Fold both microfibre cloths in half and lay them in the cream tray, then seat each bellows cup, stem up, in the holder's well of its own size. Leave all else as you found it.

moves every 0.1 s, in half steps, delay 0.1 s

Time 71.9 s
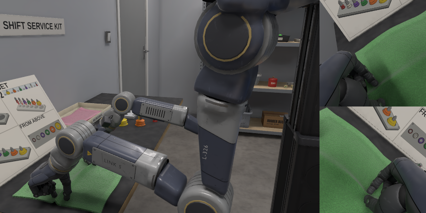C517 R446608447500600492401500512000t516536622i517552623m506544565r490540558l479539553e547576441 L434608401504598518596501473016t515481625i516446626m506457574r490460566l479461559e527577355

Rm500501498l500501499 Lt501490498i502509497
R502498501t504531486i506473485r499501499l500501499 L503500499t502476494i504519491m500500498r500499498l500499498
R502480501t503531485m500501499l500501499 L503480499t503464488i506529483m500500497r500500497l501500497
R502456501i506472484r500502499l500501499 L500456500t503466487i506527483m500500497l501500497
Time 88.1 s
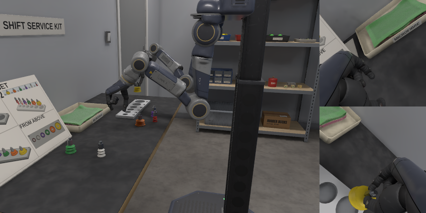C517 R470580641499600500400499508003t516535624i516560625m507545563r490542556l478541551e542571598 L460581517502600508597500476025t515481624i515425625m506456574r491460566l479461560e543577509

hold
hold
hold
hold
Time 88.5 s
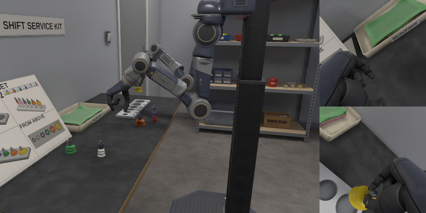C517 R468580640500600500400500508003t516535624i516560625m507545563r490542556l478541551e542571598 L458582516502600509597500476025t515481624i515425625m506456574r491460566l479461560e543577509

hold
hold
hold
hold
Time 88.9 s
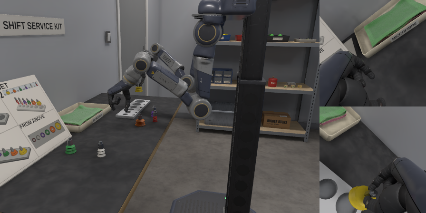C517 R469580640500600500400500508003t516535624i516560625m507545563r490542556l478541551e542571599 L459581516502600509597500476025t515481624i515425625m506456574r491460566l479461560e544577509

hold
R510514497 L514500520500504500500
R516530497 L527502542499510502500
R515546499 L538504564497514503500
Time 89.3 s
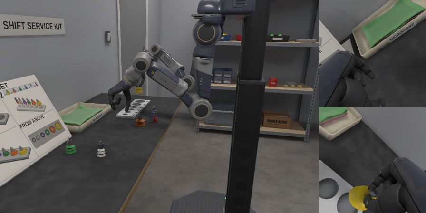C517 R470583640500600500400500507003t516535624i516560625m507545563r490542556l478541551e546572599 L462582520502600508596500473025t515481624i515425625m506456574r491460566l479461560e546577509

R508554501 L545506579497518501500
R504548500 L548508587497520501500
R501536498 L548506587497520501500
R501518498 L549506585497520501500
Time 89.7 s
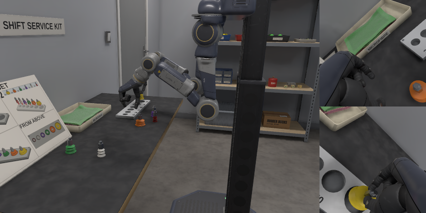C517 R471594640500600500400500508003t516535624i516560625m507545563r490542556l478541551e553575600 L471583538502600506591500460025t515481624i515425625m506456574r491460566l479461560e554577505

R503504499 L549506585497520501500
L551508586497520501500
L551508586497518501500
L548508587497518501500
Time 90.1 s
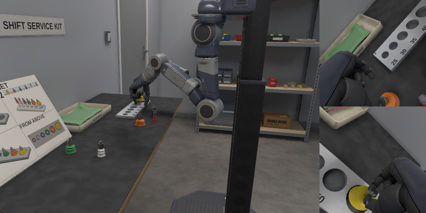C517 R471594640500600500400500508003t516535624i516560625m507545563r490542556l478541551e554575600 L482585557502600503585500447025t515481624i515425625m506456574r491460566l479461560e554577503

L548506587499520504500
L548506582499520502500
L546506577497518501500
L535504560497514501500
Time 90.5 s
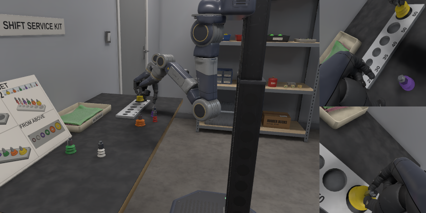C517 R471594640500600500400500508003t516535624i516560625m507545563r490542556l478541551e554575600 L492587575500600500576500435025t515481624i515425625m506456574r491460566l479461560e549577505

L525502542499510502500
L514500520
hold
hold
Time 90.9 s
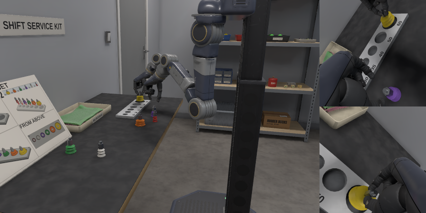C517 R471594640500600500400500508003t516535624i516560625m507545563r490542556l478541551e554575600 L495587581500600500573500432025t515481624i515425625m506456574r491460566l479461560e547577506

hold
hold
R500508500
R500518500 L503500499
